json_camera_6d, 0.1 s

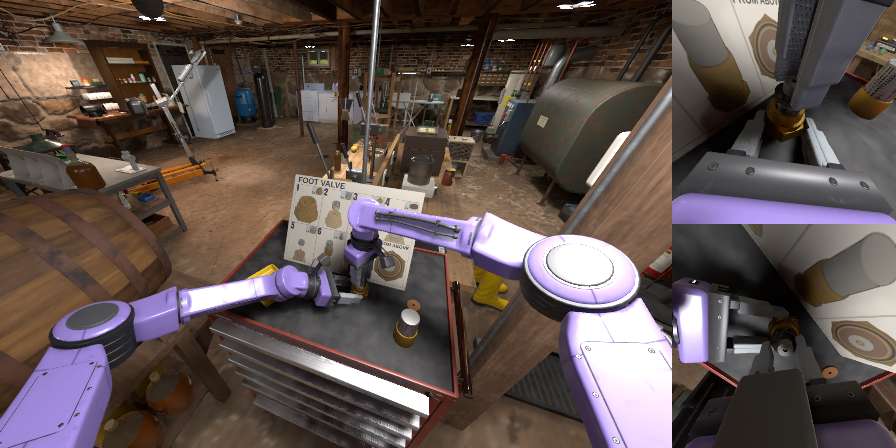R 71 149 636, 0 82 58, 75 -38 54, 34. L 53 198 667, 89 21 41, 23 56 -79, 51. Base. Camera 566, 0 -82 -58
{"right": {"position": [0.071, 0.149, 0.636], "rotation": [-0.658, -0.432, 0.617, 0.753, -0.382, 0.536], "gripper": 0.034}, "left": {"position": [0.053, 0.198, 0.667], "rotation": [0.397, -0.801, -0.448, 0.234, 0.561, -0.794], "gripper": 0.051}, "base": [0.000, 0.000, 0.000]}

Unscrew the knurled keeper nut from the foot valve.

{"right": {"position": [0.071, 0.148, 0.636], "rotation": [-0.072, -0.573, 0.816, 0.997, -0.045, 0.057], "gripper": 0.034}, "left": {"position": [0.053, 0.198, 0.667], "rotation": [0.396, -0.800, -0.450, 0.234, 0.562, -0.793], "gripper": 0.042}, "base": [0.000, 0.000, 0.000]}
